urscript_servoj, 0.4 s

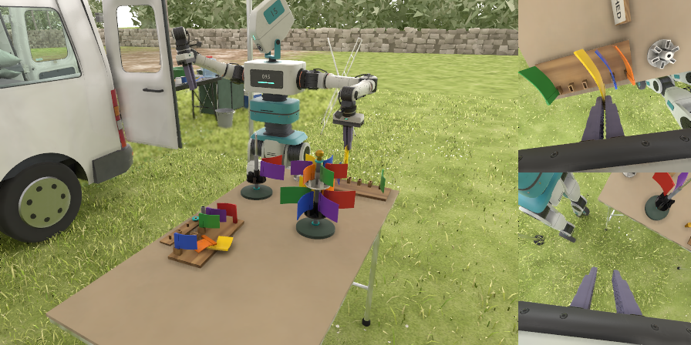R joints 119 43 -91 74 -62 110 -69, 479 -246 1217, -6 19 -98, 95 32 0, 31. L joints 97 83 -96 89 -89 102 1, 357 538 978, -19 1 -98, -10 -100 1, 5. Torso joints 401. Base. Camera 2004 965 1527, -81 -44 -38, -48 88 -1
servoj([2.0800, 0.7425, -1.5796, 1.2981, -1.0800, 1.9217, -1.1997]) # right
rq_move(192) # right
servoj([1.6848, 1.4516, -1.6782, 1.5576, -1.5465, 1.7730, 0.0102]) # left
rq_move(245) # left
set_torso([0.401])
set_base([0.000, 0.000, 0.0000])

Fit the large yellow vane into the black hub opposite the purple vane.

servoj([2.0802, 0.7430, -1.5793, 1.2991, -1.0798, 1.9214, -1.1992]) # right
servoj([1.7686, 1.2955, -1.5864, 1.5928, -1.5230, 1.9440, -0.0791]) # left
rq_move(255) # left
set_base([0.000, 0.000, 0.0001])
